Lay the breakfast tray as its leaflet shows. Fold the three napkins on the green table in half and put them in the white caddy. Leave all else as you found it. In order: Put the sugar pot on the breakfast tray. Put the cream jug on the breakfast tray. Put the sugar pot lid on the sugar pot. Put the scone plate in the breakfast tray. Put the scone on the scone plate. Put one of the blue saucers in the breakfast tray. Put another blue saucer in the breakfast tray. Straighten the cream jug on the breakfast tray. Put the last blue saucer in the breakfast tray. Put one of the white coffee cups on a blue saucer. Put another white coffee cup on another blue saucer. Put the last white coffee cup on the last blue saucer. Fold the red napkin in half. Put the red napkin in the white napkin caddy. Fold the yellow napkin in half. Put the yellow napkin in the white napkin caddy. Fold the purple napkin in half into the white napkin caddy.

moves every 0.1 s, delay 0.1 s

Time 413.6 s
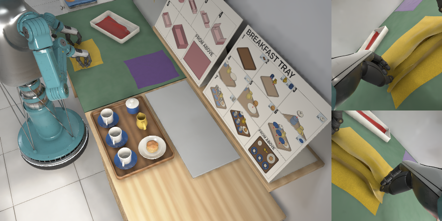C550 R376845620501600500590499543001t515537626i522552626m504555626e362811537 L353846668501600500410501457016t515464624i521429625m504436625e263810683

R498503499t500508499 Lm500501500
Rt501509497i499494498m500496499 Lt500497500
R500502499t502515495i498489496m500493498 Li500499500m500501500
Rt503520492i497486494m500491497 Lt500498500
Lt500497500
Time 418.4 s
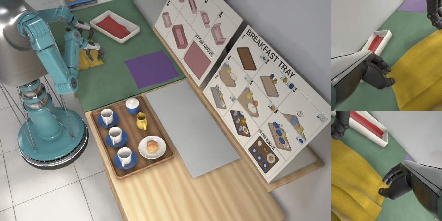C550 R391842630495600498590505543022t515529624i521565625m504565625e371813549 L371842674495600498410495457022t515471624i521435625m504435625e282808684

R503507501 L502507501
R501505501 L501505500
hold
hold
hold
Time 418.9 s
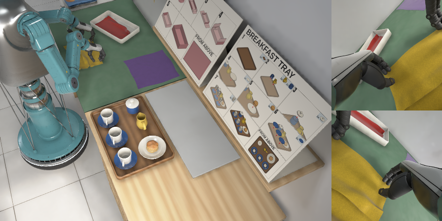C550 R392844630495600498590505543022t515529624i521565625m504565625e371813549 L372844674496600498410495457022t515471624i521435625m504435625e283808684

hold
R500501500 L500501500
R500502500
R500502500 L500502500
R500502500
R500502500 L500501500
R500502500 L500501500
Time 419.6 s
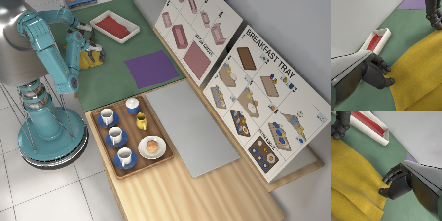C550 R392845630495600498590505543022t515529624i521565625m504565625e371813549 L372845674496600498410495457022t515471624i521435625m504435625e282808683

R500502499
L500501500
hold
R500502500
hold
Ri500501501
hold
R502502500 L502501501
R504502501 L504501502i500499500
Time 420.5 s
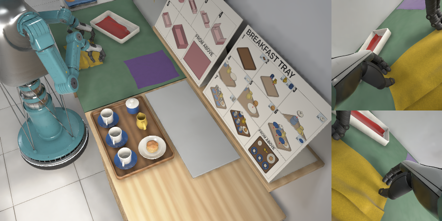C550 R392845631496600499590505543021t515529624i521564625m504565625e371813549 L372845674496600498410495457022t515471624i521435625m504435625e282808683

R506502502 L506501503
R506502503i500504501 L506501503
R507502503 L506502503
R507502503i500506501 L506502503i501497501
R507501503i500507501 L506502503
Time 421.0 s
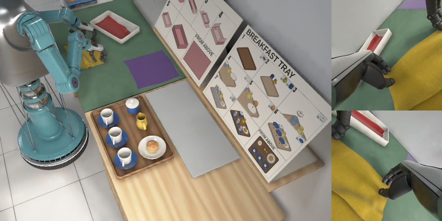C550 R395845632495600498590505543019t515529624i521561625m504564625e372813550 L375845675496600498410495457020t515472624i521437625m504436625e284807683

R507502503i500508502m500502501 L506502503m500498501
R507502503i500508502 L506502503i500495501
R507502503 L507502503i500494502
R507502503i501508501m500502501 L507502503i500493502
R507502503i501508501 L506502503i500493502m500497502
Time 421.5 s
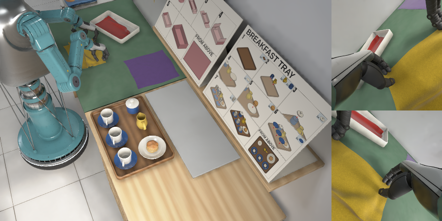C550 R397845633495600498590505543021t515529624i521563625m504565625e373812551 L378845677496600498410495457020t515472624i521437625m504436625e287807683

R507502503i501508501m500502501 L506502503i500492502
R508502503i500507502m500503501 L506503504
R508502503 L506503504
R508502503 L506502504i500492501
R507502503 L507502504m500496501
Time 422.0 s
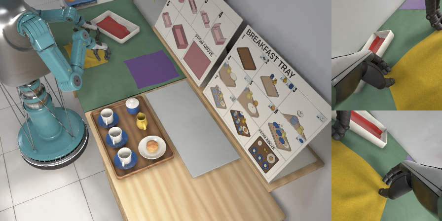C550 R400845634495600498590505543022t515529624i521565626m504566625e375812553 L380845678496600498410495457021t515472624i521436625m504436625e289806683

R507502503 L507502503
L504502502i501494501
hold
Ri501507501
Li500496501m500498500
hold
R503502501 L502503501i500497501
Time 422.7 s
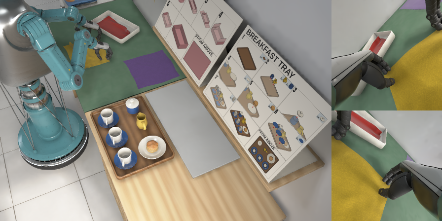C550 R402845635495600498590505543022t515529624i521566626m504566626e376812554 L382845679496600498410495457023t515472624i521433626m504434626e291805683

R505502502m499501500 L503503502
R507502503 L505502503i500497501m501500500
R507502503i500505501 L505502503m500501500
R507502503 L505502503
R507502503m501499500 L505502503
